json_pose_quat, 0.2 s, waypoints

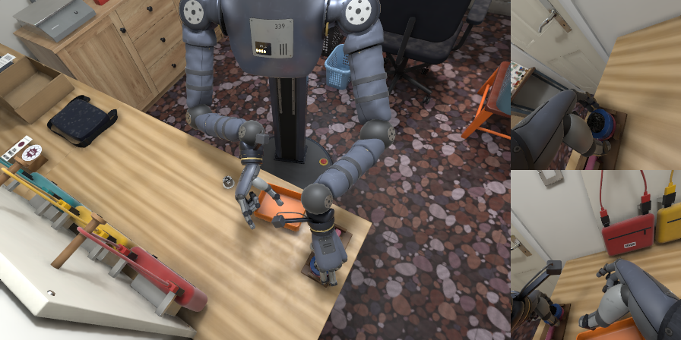R 570 61 140, 50 65 -58, 80 -61 0, 57, tips 15 -2 124, 15 96 126, 6 44 74, -10 40 66, -22 39 60. L 650 225 40, 0 1 -100, -89 -45 0, 67, tips 15 -6 124, 24 -88 126, 6 -87 126, -10 -40 65, -22 -39 58. Base. Camera 866 192 871, -49 -22 -84, -23 97 -12
{"right": {"position": [0.570, 0.061, 0.140], "rotation": [0.204, -0.795, -0.394, -0.413], "gripper": 0.057, "thumb": [0.015, -0.002, 0.124], "index": [0.015, 0.096, 0.126], "middle": [0.006, 0.044, 0.074], "ring": [-0.010, 0.040, 0.066], "little": [-0.022, 0.039, 0.060]}, "left": {"position": [0.650, 0.225, 0.040], "rotation": [0.002, -0.852, 0.523, 0.004], "gripper": 0.067, "thumb": [0.015, -0.006, 0.124], "index": [0.024, -0.088, 0.126], "middle": [0.006, -0.087, 0.126], "ring": [-0.010, -0.040, 0.065], "little": [-0.022, -0.039, 0.058]}, "base": [0.000, 0.000, 0.000]}

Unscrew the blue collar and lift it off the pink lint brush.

{"right": {"thumb": [0.015, -0.003, 0.125], "little": [-0.021, 0.039, 0.060]}, "left": {"position": [0.650, 0.224, 0.041], "rotation": [-0.001, -0.709, 0.706, 0.000], "thumb": [0.015, -0.005, 0.124], "index": [0.024, -0.087, 0.126], "little": [-0.021, -0.039, 0.059]}}
